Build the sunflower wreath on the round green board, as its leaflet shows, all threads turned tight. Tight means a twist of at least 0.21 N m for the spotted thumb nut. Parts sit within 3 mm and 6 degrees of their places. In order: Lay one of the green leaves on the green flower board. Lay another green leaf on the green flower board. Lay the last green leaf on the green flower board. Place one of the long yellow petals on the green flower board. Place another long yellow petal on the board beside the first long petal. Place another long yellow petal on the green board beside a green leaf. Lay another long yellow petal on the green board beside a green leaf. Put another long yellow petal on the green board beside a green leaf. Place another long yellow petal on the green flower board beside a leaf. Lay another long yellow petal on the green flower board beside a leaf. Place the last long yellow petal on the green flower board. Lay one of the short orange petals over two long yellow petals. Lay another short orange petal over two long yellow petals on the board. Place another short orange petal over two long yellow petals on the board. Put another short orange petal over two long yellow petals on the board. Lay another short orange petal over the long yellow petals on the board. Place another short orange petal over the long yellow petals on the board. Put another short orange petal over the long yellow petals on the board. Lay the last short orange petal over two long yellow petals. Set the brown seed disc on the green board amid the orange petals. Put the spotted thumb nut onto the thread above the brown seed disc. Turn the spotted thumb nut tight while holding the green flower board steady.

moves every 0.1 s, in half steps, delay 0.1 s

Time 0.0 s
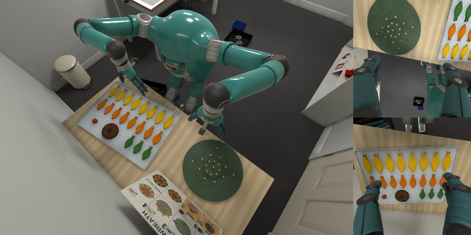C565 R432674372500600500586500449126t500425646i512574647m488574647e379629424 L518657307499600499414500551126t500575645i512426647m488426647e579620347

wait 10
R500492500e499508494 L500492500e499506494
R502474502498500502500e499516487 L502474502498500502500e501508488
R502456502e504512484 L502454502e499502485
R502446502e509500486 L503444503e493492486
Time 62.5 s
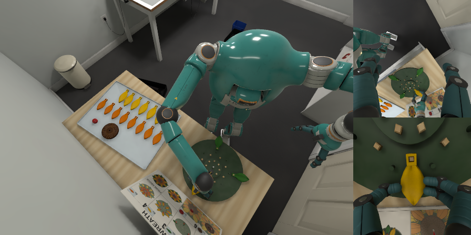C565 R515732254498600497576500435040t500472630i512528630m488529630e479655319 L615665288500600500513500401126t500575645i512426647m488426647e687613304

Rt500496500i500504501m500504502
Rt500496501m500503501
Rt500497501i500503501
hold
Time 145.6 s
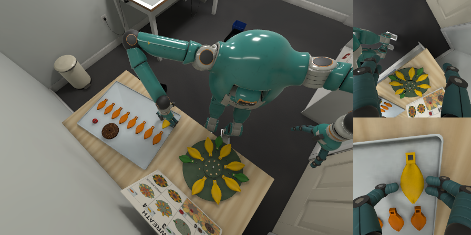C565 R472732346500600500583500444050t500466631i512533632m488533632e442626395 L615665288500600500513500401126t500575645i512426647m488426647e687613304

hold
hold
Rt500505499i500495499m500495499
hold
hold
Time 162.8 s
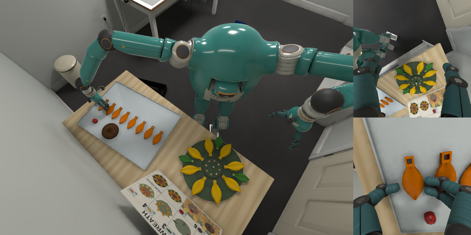C565 R362733377500600500583500444046t500468629i512531630m488531631e415626399 L598665305500600500524500403126t500575645i512426647m488426647e668613329

hold
R502502500500492500500
R504504501500484500500
R502508500500486500500
R500512500
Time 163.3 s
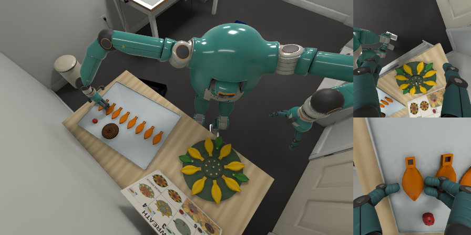C565 R363733377500600500586500448046t500468629i512531630m488531631e415626399 L598665305500600500524500403126t500575645i512426647m488426647e668613329

R500510500
hold
hold
hold
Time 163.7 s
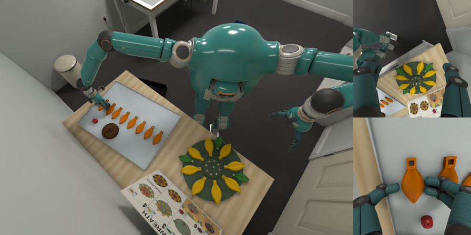C565 R363734377500600500587500451046t500468629i512531630m488531630e415626398 L598665305500600500524500403126t500575645i512426647m488426647e668613329

Rt500507500i500495500m500495500
hold
Ri500495500m500495500
Rt500499500i500495500m500500501
Rt500499500i500499500m500499500
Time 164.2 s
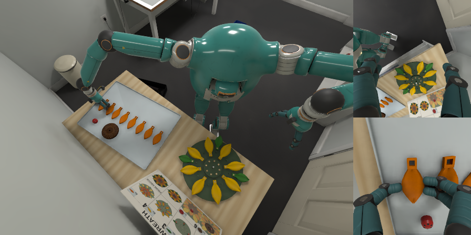C565 R363734377500600500587500451038t500472630i512527631m488528631e415626398 L598665305500600500524500403126t500575645i512426647m488426647e668613329

Rt500502499i500498499m500497499
Ri500499499
Rt500503499i500498499m500497499
hold
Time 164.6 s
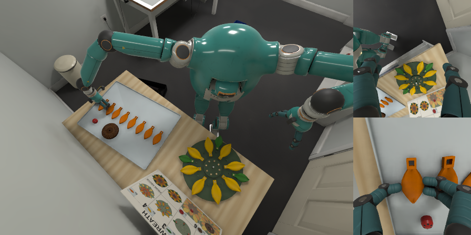C565 R363734377500600500587500451038t500472629i512527630m488528631e415626398 L598665305500600500524500403126t500575645i512426647m488426647e668613329

Ri500498500
hold
R500498500
R500486500
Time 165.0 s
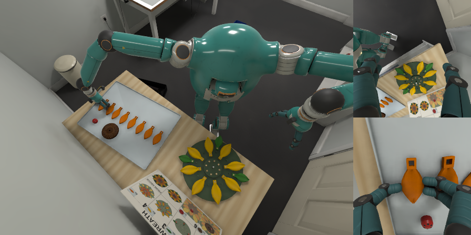C565 R363734377500600500587500451037t500473629i512526630m488528630e415626398 L598665305500600500524500403126t500575645i512426647m488426647e668613329

R505470497t500503500
R514452491i500498500m500497500
R535444481500490500500
R563444465500466500500t500503499m500497499
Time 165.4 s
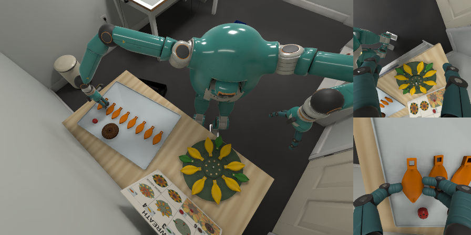C565 R365727376500600500587500451036t500473629i512526630m488527631e416623403 L598665305500600500524500403126t500575645i512426647m488426647e668613329

R591456451500440500500m500497499
R609476443500420500500
R619492437502406498500
R622500434502402498500
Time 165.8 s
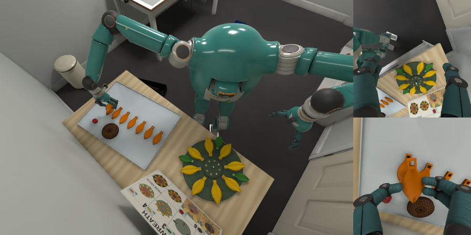C565 R385719365499600500600501497036t500473630i512526631m488527631e421616414 L598665305500600500524500403126t500575645i512426647m488426647e668613329

R624502434500400498500
R623502436500402498500
R623502436500402498500
R622502434500402498500
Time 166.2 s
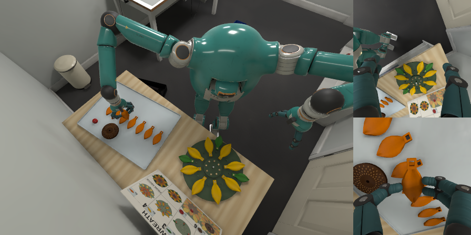C565 R412719351499600500575501566036t500473630i512526631m488527631e421615412 L598665305500600500524500403126t500575645i512426647m488426647e668613329

R621502435500402498500
R622502434500402498500
R622500434500404498500
R624500434500402498500
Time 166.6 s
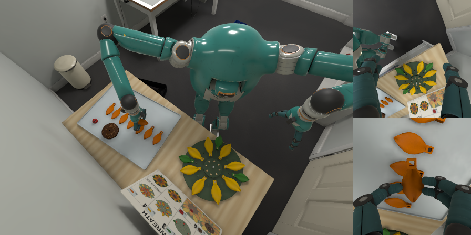C565 R438719337500600500512500599036t500473630i512526631m488526631e417620400 L598665305500600500524500403126t500575645i512426647m488426647e668613329

R621502435500402498500e496542392
R624502434500400498500
R622500434498402500500
R623502436498402500500
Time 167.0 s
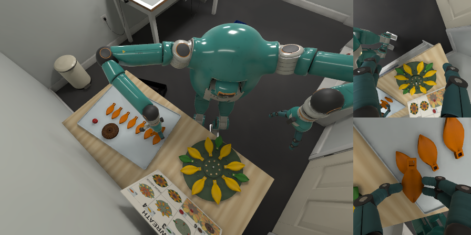C565 R464719324500600500442500581036t500473630i512526631m488526631e416629377 L598665305500600500524500403126t500575645i512426647m488426647e668613329

R621500435500404498500e550534372
R622500434500402498500e566528374
R624504434500400500500e579528379
R623512436500402500500e587530389
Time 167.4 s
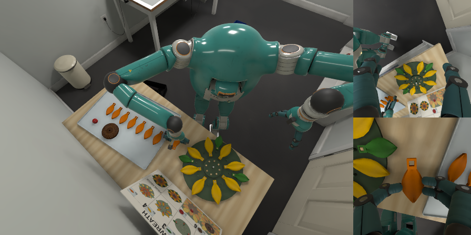C565 R490719310500600500402500522036t500473630i512526631m488526631e426637349 L598665305500600500524500403126t500575645i512426647m488426647e668613329

R616518440498408500500e592530404
R602522448498420498500e587528424
R584520456498442498500
R558520470500472500500
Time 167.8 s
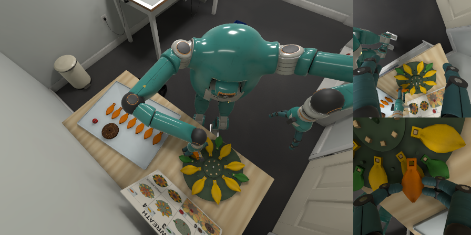C565 R514723298500600500408500460036t500473630i512526631m488526631e445643328 L598665304500600500524500403126t500575645i512426647m488426647e668613329

R533516481
R514512491
R502508498
hold
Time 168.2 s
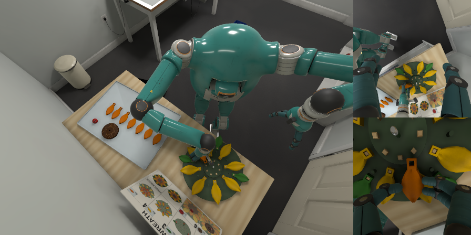C565 R520726294500600500411500454036t500473630i512526631m488526631e454647322 L598665305500600500524500403126t500575645i512426647m488426647e668613329

hold
hold
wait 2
R514500501502498500500
R528500502505498503500
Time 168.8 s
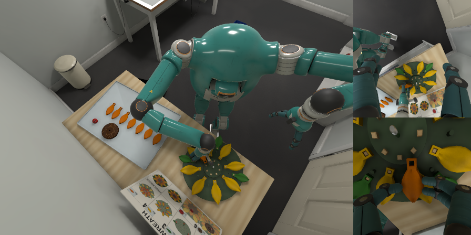C565 R520726294500600500411500454036t500473630i512526631m488526631e454647323 L598665305500600500524500403126t500575645i512426647m488426647e668613329

R528500502505498503500
R520502503503498503500
R510508502
R502512502502500500500
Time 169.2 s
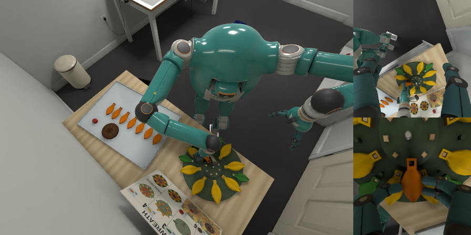C565 R525726295498600503412500452036t500473630i512526631m488526631e459648320 L598665305500600500524500403126t500575645i512426647m488426647e668613329

R500510500
R501506496
R502504498
R502504500
